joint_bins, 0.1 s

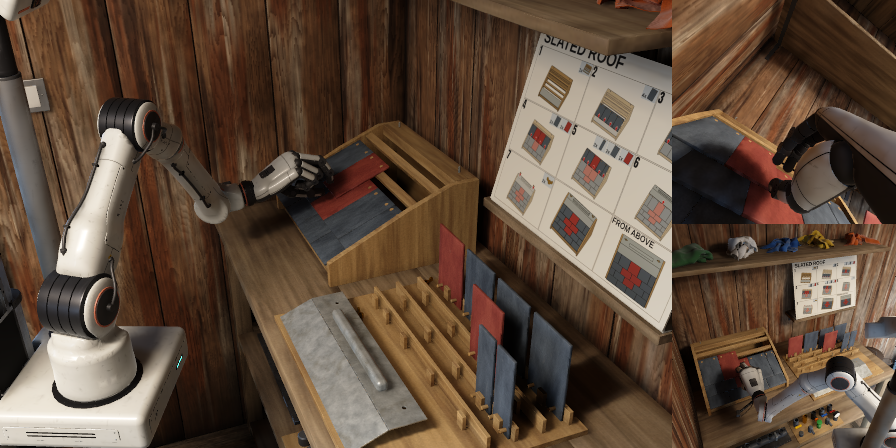R joints -76 38 105 80 -87 -2, 441 656 149, 78 38 -50, 47 19 86, 20, tips 22 45 176, 34 87 178, 9 87 178, -14 58 91, -31 56 82. Torso joints 463. Base. Camera 647 -1070 928, -9 88 -46, 100 8 -4

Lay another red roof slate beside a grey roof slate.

136 116 137 120 144 123 34 128 128 128 128 128 128 128 128 128 128 128 128 128 128 128 128 128 128 128
